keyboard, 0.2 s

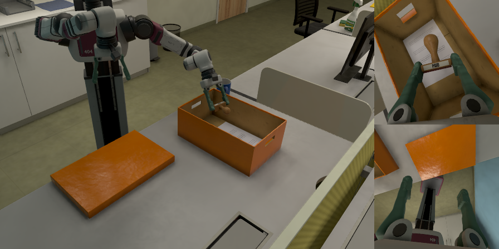R -257 534 1036, 0 100 0, -97 0 -25, 100. L 152 746 1210, 35 80 -49, -86 6 -51, 60. Camera 1683, 1 58 82, 100 -2 0

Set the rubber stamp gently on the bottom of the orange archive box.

L> d4 f47 s5 i3 e4 j4 x10
